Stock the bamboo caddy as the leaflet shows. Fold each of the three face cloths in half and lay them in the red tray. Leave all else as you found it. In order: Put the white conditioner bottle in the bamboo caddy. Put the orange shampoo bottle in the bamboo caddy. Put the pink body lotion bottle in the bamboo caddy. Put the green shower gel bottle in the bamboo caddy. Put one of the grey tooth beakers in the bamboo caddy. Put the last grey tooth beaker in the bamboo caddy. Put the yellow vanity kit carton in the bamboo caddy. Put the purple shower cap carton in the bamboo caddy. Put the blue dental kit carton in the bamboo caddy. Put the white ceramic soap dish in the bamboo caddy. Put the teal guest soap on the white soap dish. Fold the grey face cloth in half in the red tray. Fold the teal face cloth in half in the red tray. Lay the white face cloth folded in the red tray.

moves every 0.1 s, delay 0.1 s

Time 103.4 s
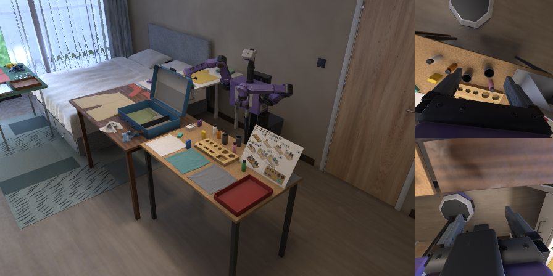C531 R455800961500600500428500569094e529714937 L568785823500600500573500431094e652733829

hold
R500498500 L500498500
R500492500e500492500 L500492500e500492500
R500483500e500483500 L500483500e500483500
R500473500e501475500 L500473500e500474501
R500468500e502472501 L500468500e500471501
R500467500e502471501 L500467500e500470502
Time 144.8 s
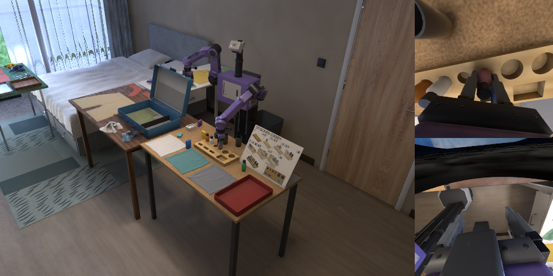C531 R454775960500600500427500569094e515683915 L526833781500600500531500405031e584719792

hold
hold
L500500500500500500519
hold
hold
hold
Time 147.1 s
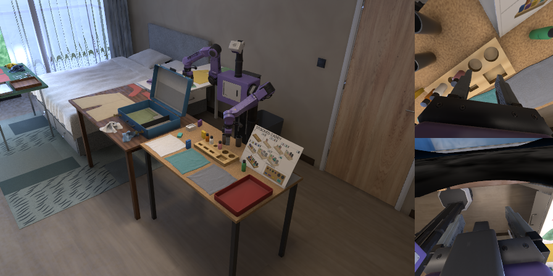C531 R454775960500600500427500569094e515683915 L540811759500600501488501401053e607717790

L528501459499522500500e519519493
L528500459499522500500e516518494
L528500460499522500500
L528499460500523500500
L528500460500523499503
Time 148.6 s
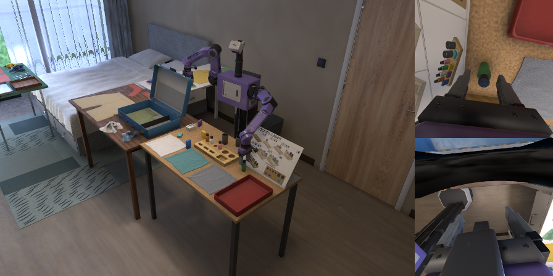C531 R454775960500600500427500569094e515683915 L567829720501600500424501435059e613741782

L500517500
hold
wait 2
L500500501
hold
hold
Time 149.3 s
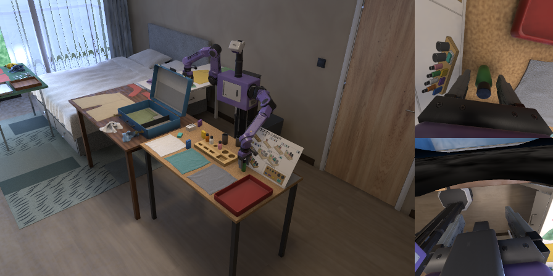C531 R454775960500600500427500569094e515683915 L567835720500600500424500435059e611744782

L500500500500500500497
hold
L500500500500500500497
hold
L500500500500500500497
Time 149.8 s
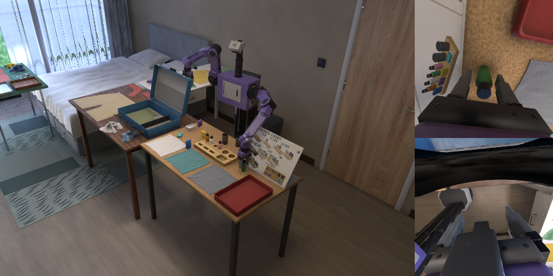C531 R454775960500600500427500569094e515683915 L567835720500600500424500435054e611744782

hold
L500500500500500500497
hold
L500500500500500500497
hold
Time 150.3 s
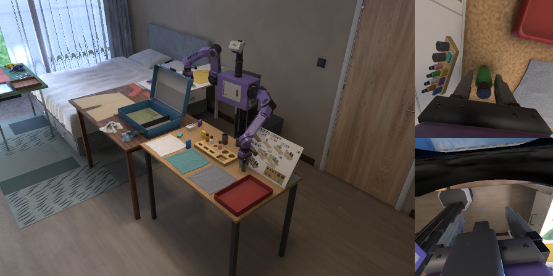C531 R454775960500600500427500569094e515683915 L567835720500600500424500435045e611744782

L500500500500500500497
hold
L500499500500500500497
hold
L500499500500500500497
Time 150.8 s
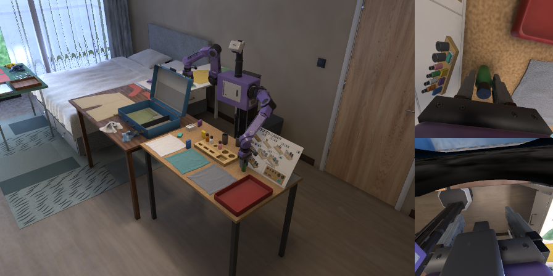C531 R454775960500600500427500569094e515683915 L567835720500600500424500435039e611744782

hold
L500500500500500500497
hold
L500500500500500500497
hold
hold
L500500501500500500497
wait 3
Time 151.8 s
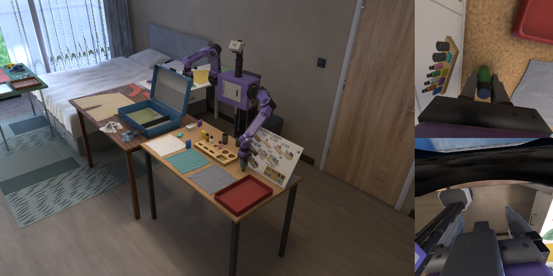C531 R454775960500600500427500569094e515683915 L567835720500600500424500435031e611744782

L500494500
L500486500
L500475500
L499466502
L495458508
L489454516
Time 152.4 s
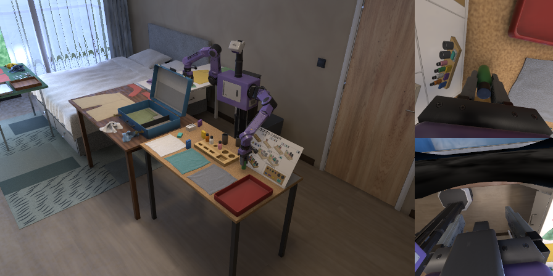C531 R454775960500600500427500569094e515683915 L567829720500600500424500435031e613741782

L481458526
L476466535e511479507
L471473542e508482506
L469477545
L468479546
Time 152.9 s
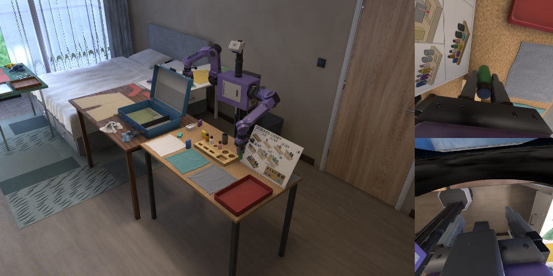C531 R454775960500600500427500569094e515683915 L559813731500600499424500435031e618732785

L468480547
L468481547
L468482547
L467484547e488484505
L467487547
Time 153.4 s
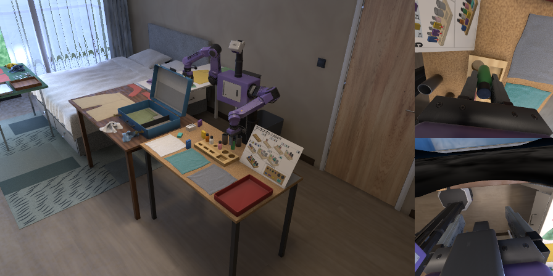C531 R454775960500600500427500569094e515683915 L546805749500600499424500435031e616724788

L467491548
L467494548
L466496549
L466498549e474488506
L466499549
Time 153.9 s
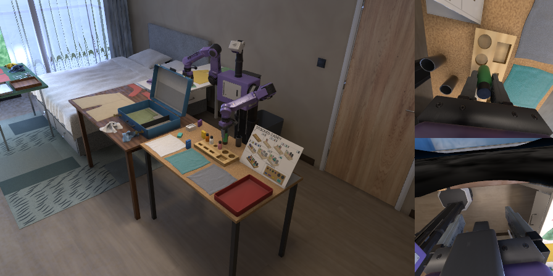C531 R454775960500600500427500569094e515683915 L533801769501600499424500435031e608717790

L467502548
L470510544
L474520538
L482535526
L491546514e478518494
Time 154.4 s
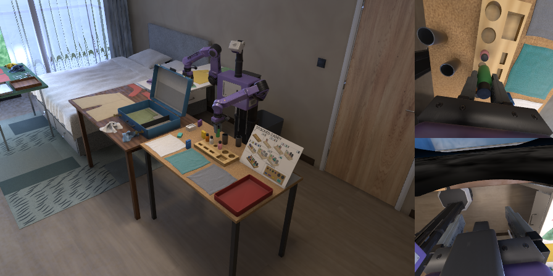C531 R454775960500600500427500569094e515683915 L520804787501600499424500435031e596714793

L497549504
L500546500
L501537500500500501500
L501528500
L500516500
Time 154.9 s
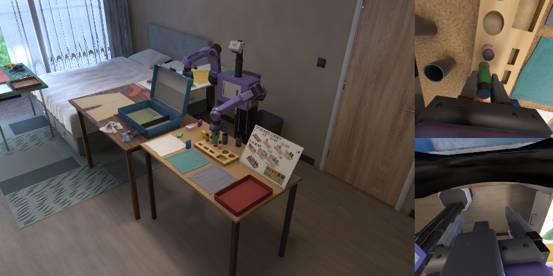C531 R454775960500600500427500569094e515683915 L518822791501600500424501435031e587721791

hold
hold
hold
hold
hold
hold
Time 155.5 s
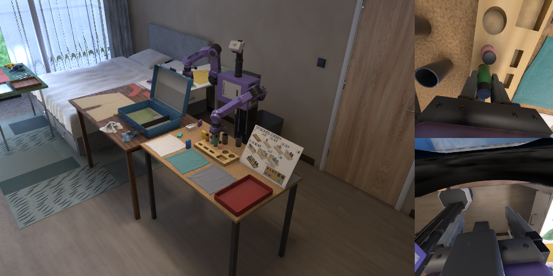C531 R454775960500600500427500569094e515683915 L518826791500600500424500435031e586723790

L500501500
L500502500
L500504500
L500505500
L500506501
L500507500
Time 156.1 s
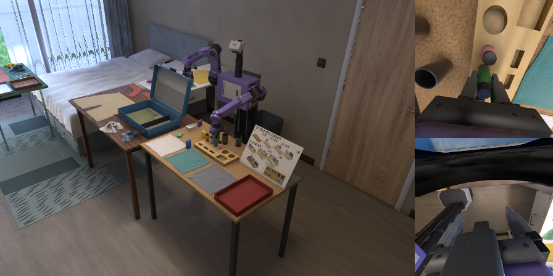C531 R454775960500600500427500569094e515683915 L518827791500600500424500435031e586723790

L500507500
L500507500
L500507500
L500507500
L500507500
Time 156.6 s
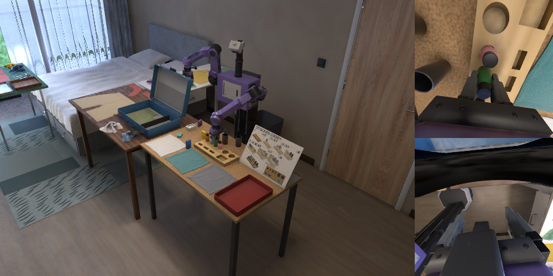C531 R454775960500600500427500569094e515683915 L518830791500600500424500435031e584724790

L500507500
L500506500
L500506500e499506498
L500505500
hold
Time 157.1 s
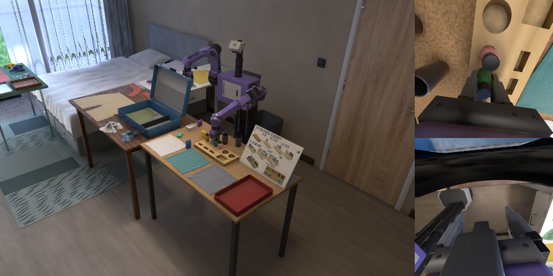C531 R454775960500600500427500569094e515683915 L517833791500600500424500435031e583726790

L500500500
hold
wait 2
L501500500
hold
L501500500500500500524
